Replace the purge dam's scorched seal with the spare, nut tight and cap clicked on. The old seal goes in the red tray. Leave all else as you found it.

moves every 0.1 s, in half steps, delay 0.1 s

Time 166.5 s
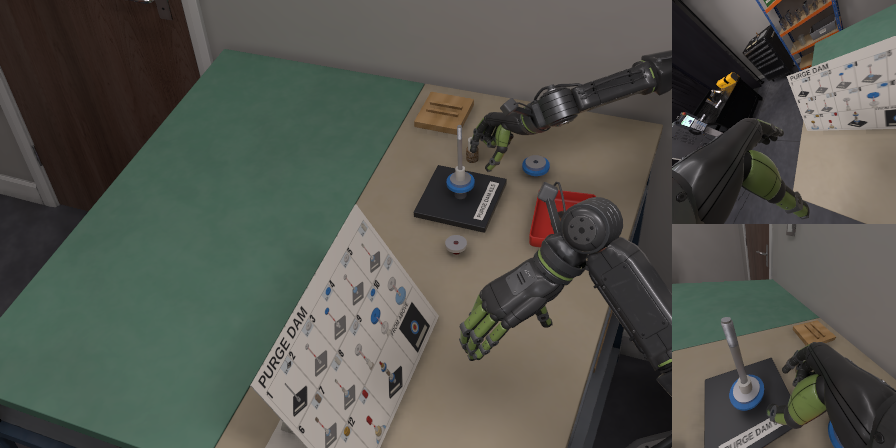C545 R546836640454587481461500592033t515514625i515580626m507543573r490540562l479538557e654794642 L536769466500600500598500522096t515512623i521394624m504394625r487393622l472396602e600760419

R489488595r500500502e500500500
R485500588r500500502l500500501
R489510570r500500502l500500501
R495536542
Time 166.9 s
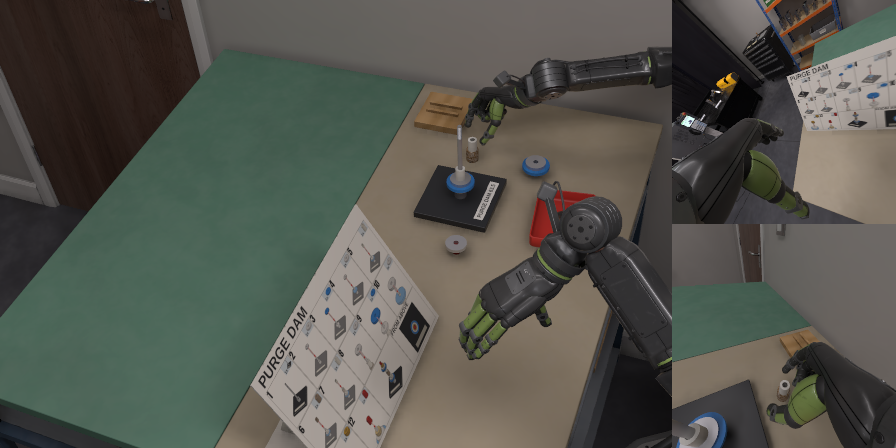C545 R543837661454587480461501592033t515514625i515580626m507543574r490540565l478538559e653794642 L535769466500600500598500522096t515512623i521394624m504394625r487393622l472396602e600759419

R498556518l501501501
R501554504
R503538499
R503518499
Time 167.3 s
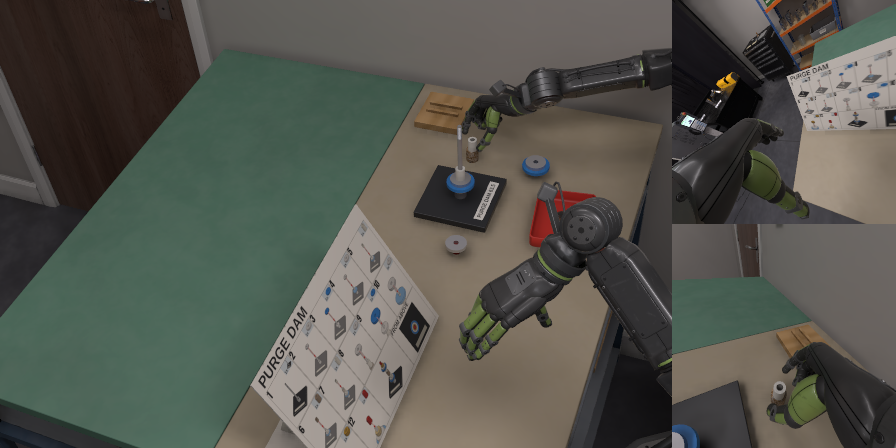C545 R543848662454587480461500592033t515514625i515580626m507543574r490540566l479539560e651794643 L535769466500600500598500522096t515512623i521394624m504394625r487393622l472396602e600759418

hold
hold
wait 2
R501504498t500505500i500495500
R501512498
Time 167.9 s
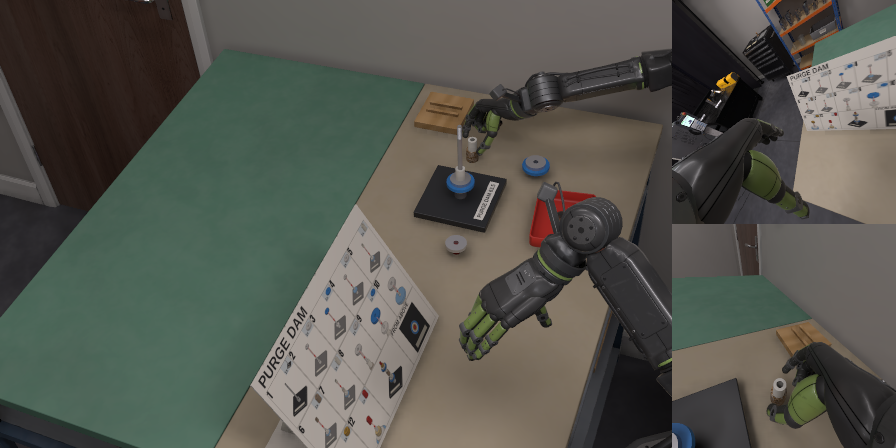C545 R543849662454587481462500592031t515515625i515579626m507543574r490540566l479539560e651794643 L535769466500600500598500522096t515512623i521394624m504394625r487393622l472396602e600759419

R501518498t500505500i500495500
R501522498t500504500i500494500
R501518498t500504500i500493500
R503510499t500504500i500493500
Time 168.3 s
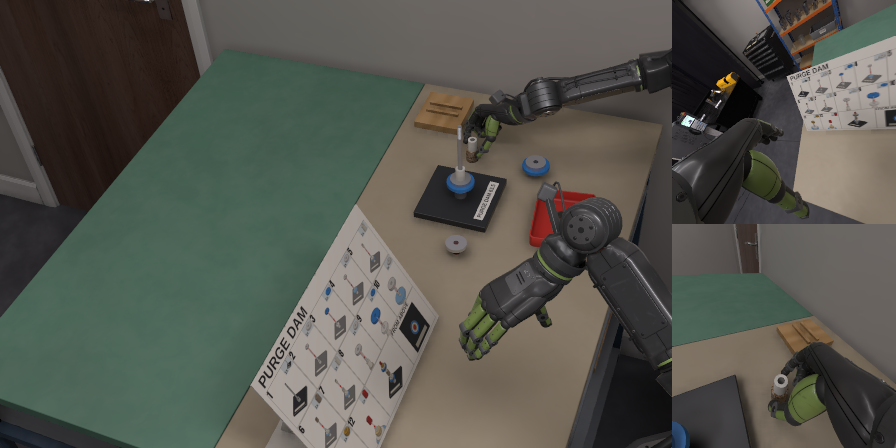C545 R543853662454587481462500592023t515520625i515572626m507543574r490540566l479539560e650794643 L535769466500600500598500522096t515512623i521394624m504394625r487393622l472396602e600759419

R503502499t500505500i500493500
Rt500505500i500493500
Rt500505500i500493500
Rt500501499i500497499
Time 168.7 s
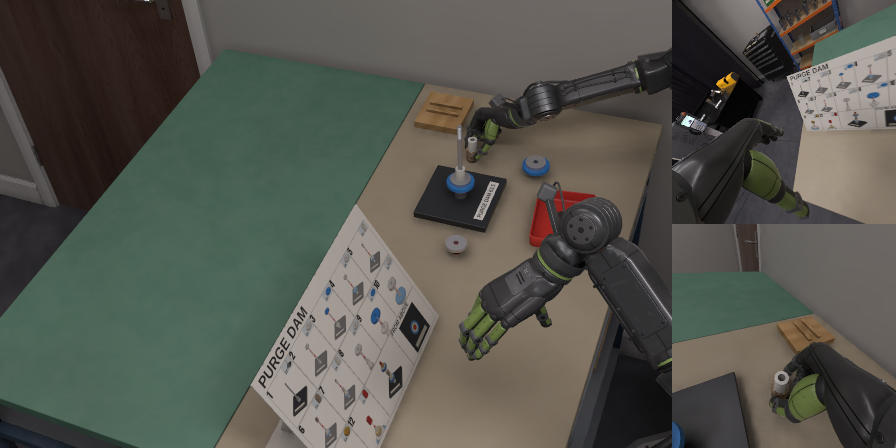C545 R543854662454587481462500592014t515525625i515565626m507543574r490540566l479539560e650794643 L535769466500600500598500522096t515512623i521394624m504394625r487393622l472396602e600759419

Rt500509498i501490497m500500499r500500499l500500499
Rt501517495i503484494m500500497r500500497l500500497
Rt502522493i504479492
Ri503480493m500500497r500500497l501500497
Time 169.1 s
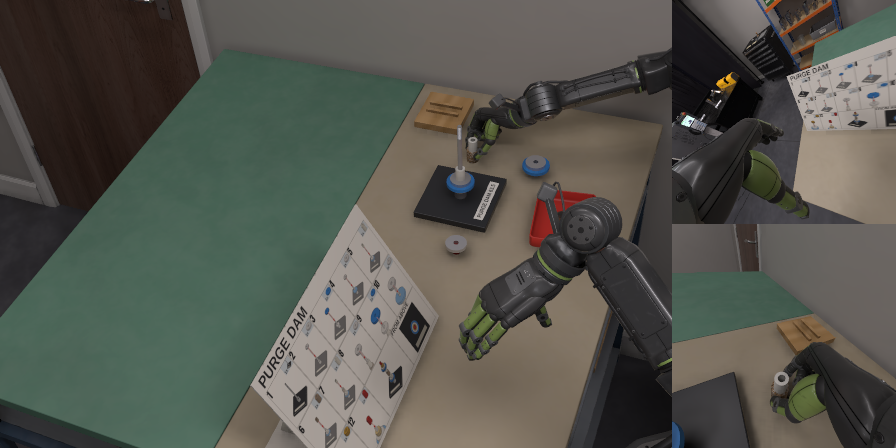C545 R543854662454587481462500592012t515526624i516563625m507544572r490540564l479539558e650794643 L535769466500600500598500522096t515512623i521394624m504394625r487393622l472396602e600759419

Rm500500497r500500497
R503486499m500500497l501501498
R503472499m500500497r500500497l500500498
R502450494e509502499
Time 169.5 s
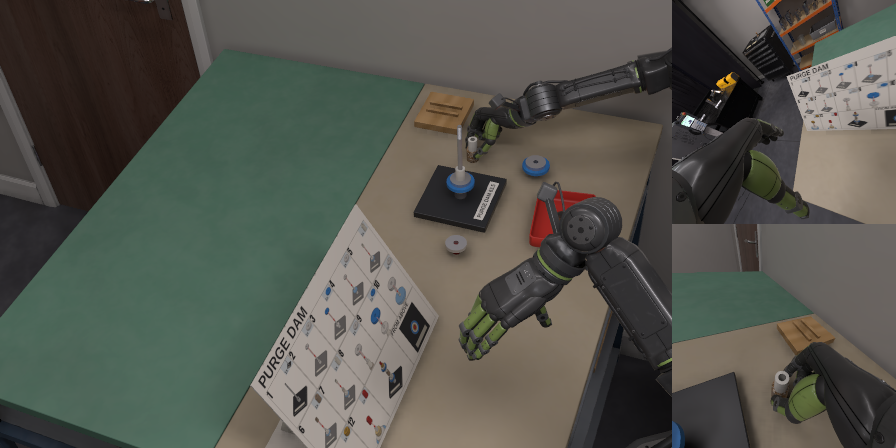C545 R543852662454587481462500592012t515527624i515563626m507544568r490540560l479540555e650794643 L535769466500600500598500522096t515512623i521394624m504394625r487393622l472396602e600759419

R500428487502500501500t503520494m500500497r500501497l500500498e509502499
R497412476e504500499
R496404465m500500497r500501498l500501498
R494400458
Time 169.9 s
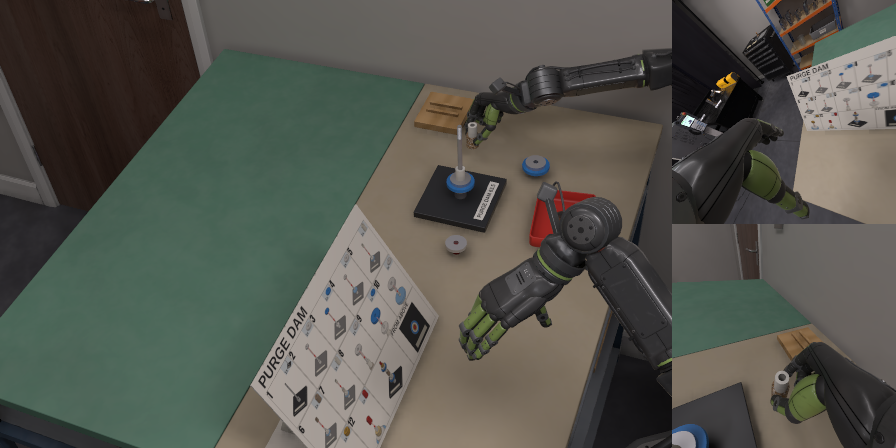C545 R542834658454587482462499592012t515527624i515563626m507544565r490541557l479540552e652794643 L535769466500600500598500522096t515512623i521394624m504394625r487393622l472396602e600759419

R495400456
R493400456t502520494m500501499r500501499l500501499
R493400454e463502505
R493404454
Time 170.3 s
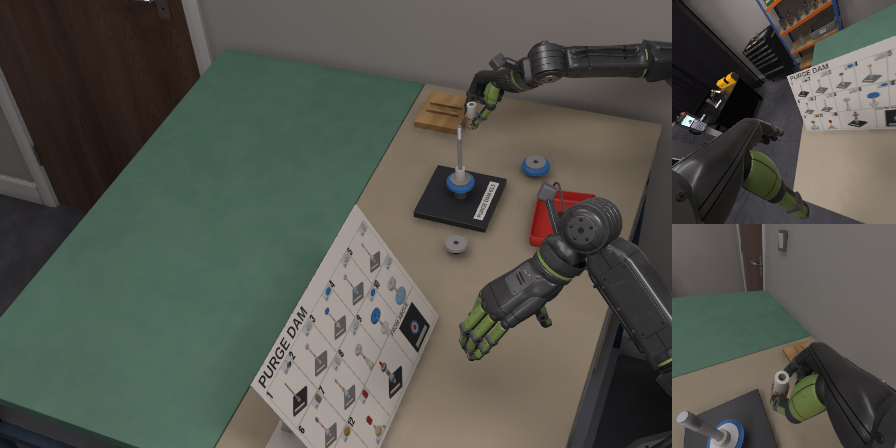C545 R541813649454587482462499593012t515527624i515563626m507545563r490542556l478541551e647793643 L535769466500600500598500522096t515512623i521394624m504394625r487393622l472396602e600759419

R491410453r499502499
R486432452498500499500
R484456451
R485480460
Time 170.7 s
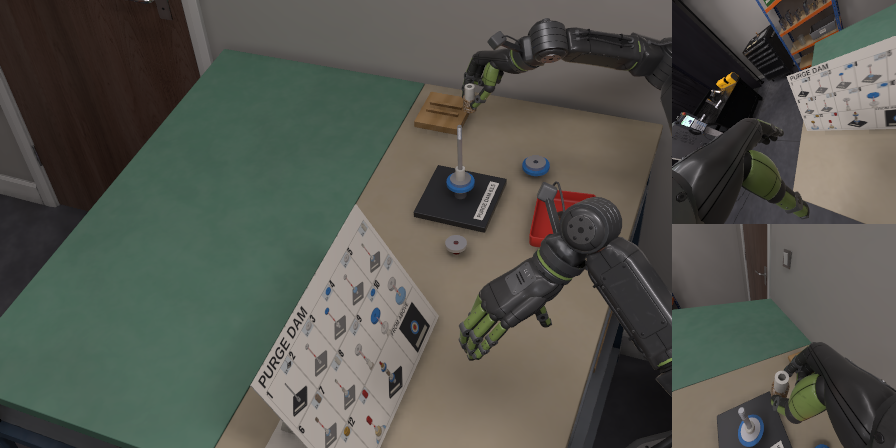C545 R538799639454587481462500593012t515527624i515563626m507545563r490543556l478542551e637792644 L535769466500600500598500522096t515512623i521394624m504394625r487393622l472396602e600759419

R488494471
hold
hold
R503496499
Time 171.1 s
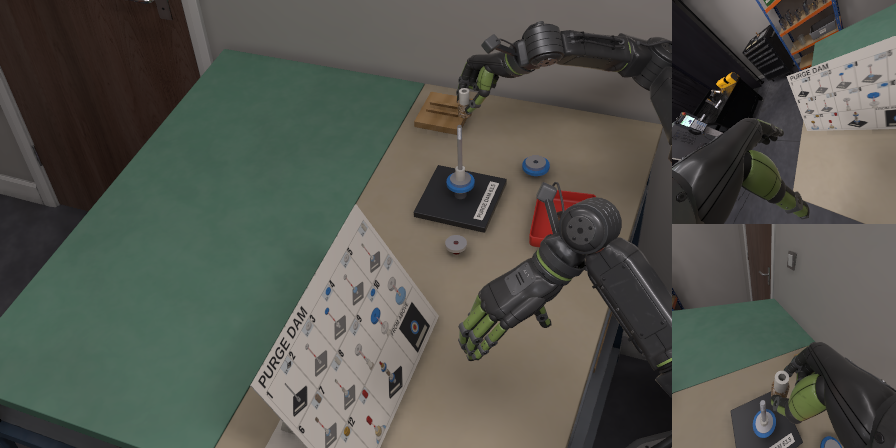C545 R536799635454587481462500593012t515527624i515563626m507545563r490543556l478542551e634791644 L535769466500600500598500522096t515512623i521394624m504394625r487393622l472396602e600759419

hold
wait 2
Rt502517495i503481493
Rt502516496i503483494
Rt502514497i503484495
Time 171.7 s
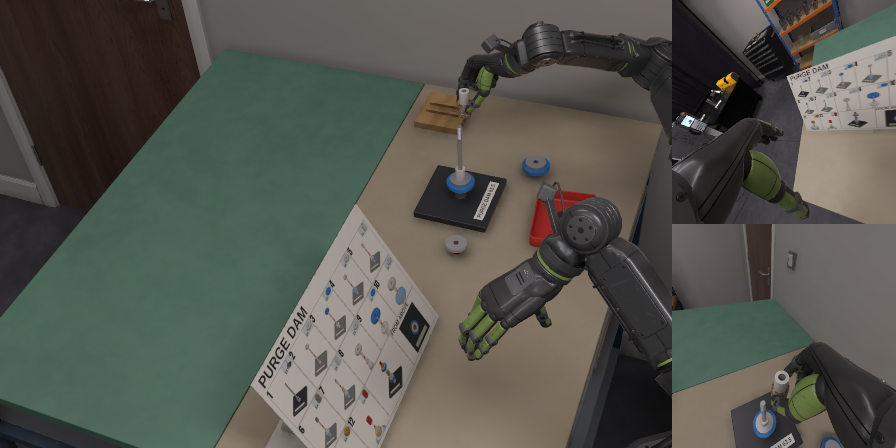C545 R536799635454587481462500593012t515527624i515563626m507545563r490543556l478542551e634791644 L535769466500600500598500522096t515512623i521394624m504394625r487393622l472396602e600759419

Ri502485496
Rt502514497i502486496
Rt502513497i502487496
Rt501513497
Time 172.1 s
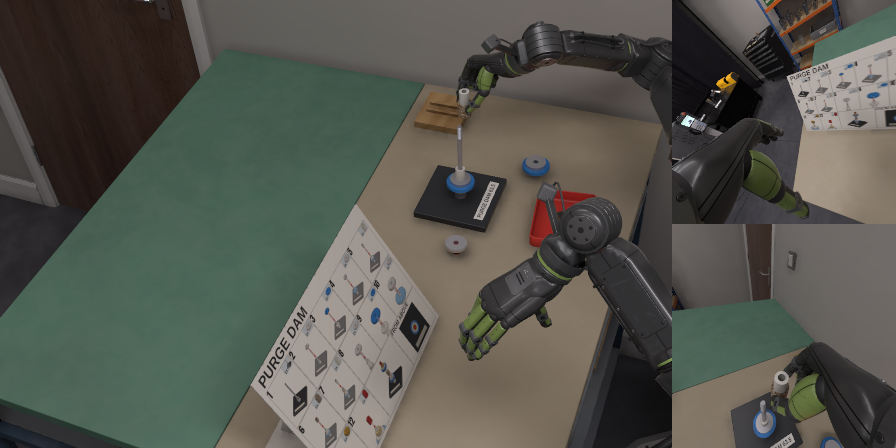C545 R536799635454587481462500593013t515526624i515563626m507545563r490543556l478542551e634791644 L535769466500600500598500522096t515512623i521394624m504394625r487393622l472396602e600759419

hold
R503496497t501512497
R500496492
R498496487i502488496
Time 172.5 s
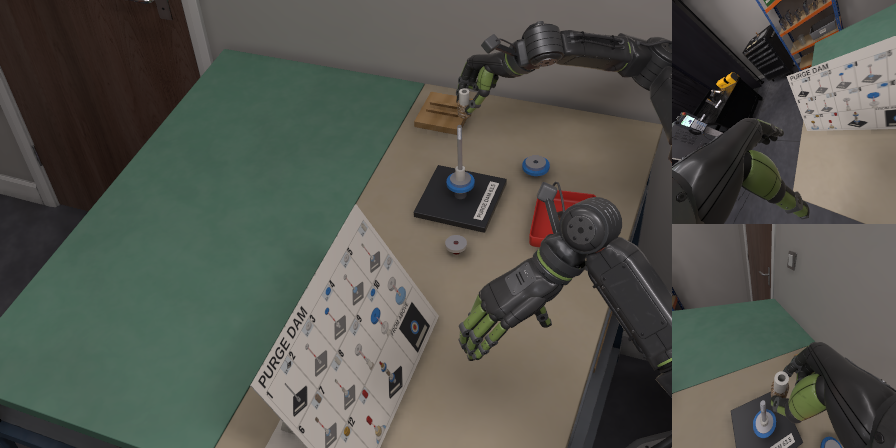C545 R536799635454587481462500593013t515526624i515563626m507545563r490543556l478542551e633791644 L535769466500600500598500522096t515512623i521394624m504394625r487393622l472396602e600759419

R493498481
R492498479
R492500479
R494500479
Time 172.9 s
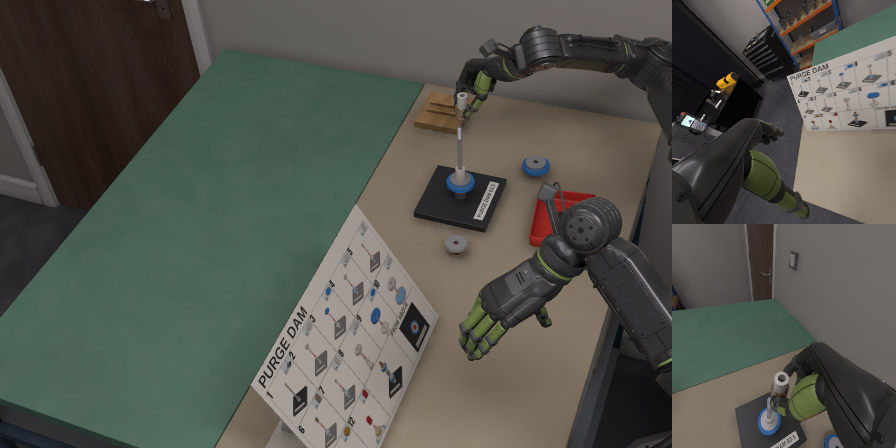C545 R534799631454587481462500593013t515526624i516563626m507545563r490543556l478542551e630791643 L535769466500600500598500522096t515512623i521394624m504394625r487393622l472396602e600759419

R497502484
R499504491
R499504496
R501504496
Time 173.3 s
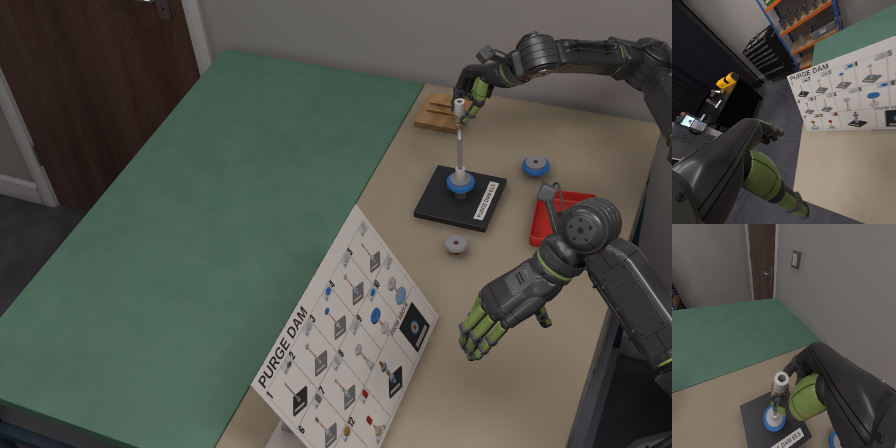C545 R533800629454587481462500593013t515526624i516563626m507545563r490543556l478542551e629791643 L535769466500600500598500522096t515512623i521394624m504394625r487393622l472396602e600759419

R503506497
R504506499
R504502499
Rt503512497
